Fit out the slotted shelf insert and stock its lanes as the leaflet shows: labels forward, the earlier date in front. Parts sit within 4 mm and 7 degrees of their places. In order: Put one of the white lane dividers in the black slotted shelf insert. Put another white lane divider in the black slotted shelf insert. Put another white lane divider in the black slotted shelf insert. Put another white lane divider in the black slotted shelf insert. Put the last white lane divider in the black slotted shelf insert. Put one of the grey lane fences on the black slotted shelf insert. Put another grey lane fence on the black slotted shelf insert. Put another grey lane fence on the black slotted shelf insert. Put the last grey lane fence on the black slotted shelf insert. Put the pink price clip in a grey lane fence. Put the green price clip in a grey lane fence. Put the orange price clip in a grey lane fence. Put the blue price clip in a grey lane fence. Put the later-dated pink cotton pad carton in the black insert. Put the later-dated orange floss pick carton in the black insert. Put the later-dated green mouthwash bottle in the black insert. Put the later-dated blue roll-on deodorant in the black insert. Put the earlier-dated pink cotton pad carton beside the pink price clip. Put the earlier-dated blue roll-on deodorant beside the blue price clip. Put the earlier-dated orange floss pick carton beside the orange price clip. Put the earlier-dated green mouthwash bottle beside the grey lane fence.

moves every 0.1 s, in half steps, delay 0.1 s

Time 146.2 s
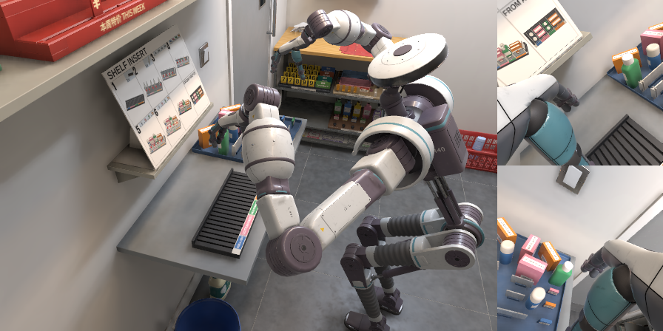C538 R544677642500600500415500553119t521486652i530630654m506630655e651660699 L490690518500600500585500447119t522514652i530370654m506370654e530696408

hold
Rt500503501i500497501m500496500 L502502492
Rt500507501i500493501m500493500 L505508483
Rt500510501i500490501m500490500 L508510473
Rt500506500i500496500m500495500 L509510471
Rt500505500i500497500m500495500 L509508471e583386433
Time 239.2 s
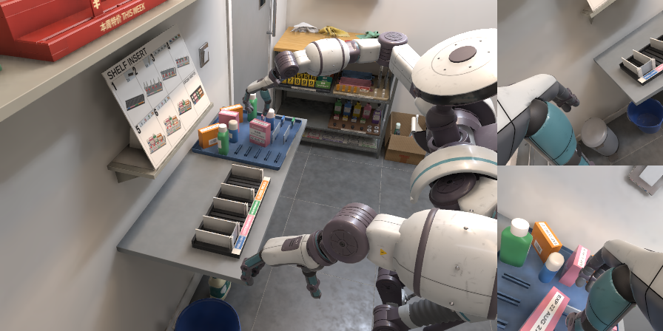C538 R510710618499600499409499542047t522524653i530590655m506591654e647648633 L521682375500600500594500467119t522514652i530370654m506370654e642607307

R497508511500496500500t500504500m500495500
R497508511500496500500t500504500i500496500m500495500
R497510510500496500500t499504500i500496500m500496500
R497512510t499504500i500495500m500495500
R497514510500496500500t500504500i500496500m500496500e502498499
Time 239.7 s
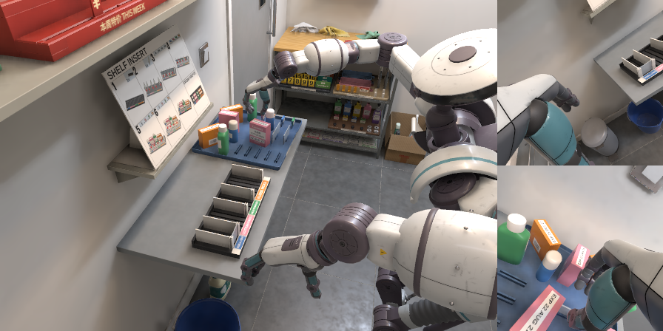C538 R509712621499600499408500539034t522529653i530583655m506583654e647649633 L521682375500600500594500467119t522514652i530370654m506370654e642607307

R497516511t500505500i500495500m500495500
R496524513500494500500t500505500m500496500
R495532515500494500500t500505500i500495500m500495500
R498540514t500505500
R497536510499498502500t500505500
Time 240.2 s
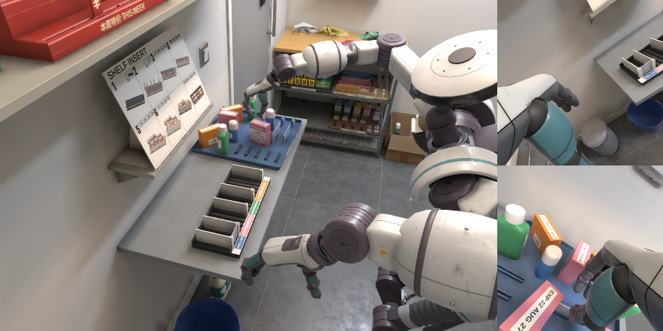C538 R508717624500600499406500535020t521536653i530576655m506576654e647650633 L521681375500600500594500467119t522514652i530370654m506370654e642607307

R499524504t500502500i500498500
Rt500507498i500495498m500497499
Rt500501500i500499500m499500500
Ri500502500m500501500
Ri500503501
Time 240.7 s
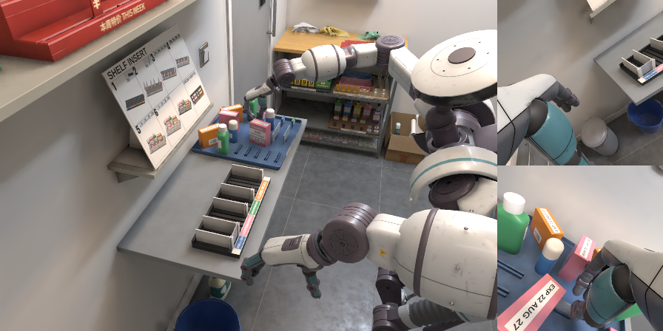C538 R508722625499600499406499534008t522543652i530571654m506573654e647652633 L521681375500600500594500467119t522514652i530370654m506370654e642607307

R500514500
R501532498
R501546498e492506500
R500544500500498500500t500501500
R500534500t500505500i500496500m500497500
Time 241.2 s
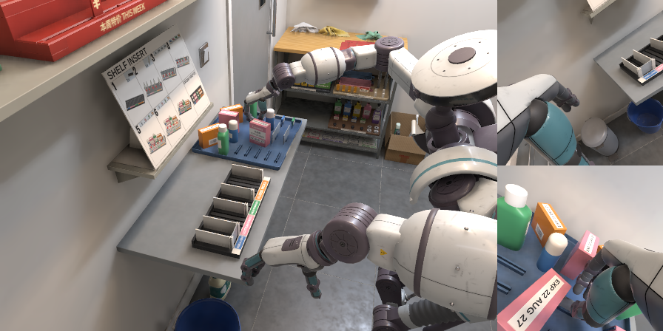C538 R508728625499600499406499534013t521541653i530574655m506575654e646653633 L521682375500600500594500467119t522514652i530370654m506370654e642607307

R500526500t500506500i500495500m500496500
R500516500t500505500i500495500m500496500
Rt500505500i500494500m500495500
Rt500505500i500495500m500496500
Rt500500499i500499499m500495500
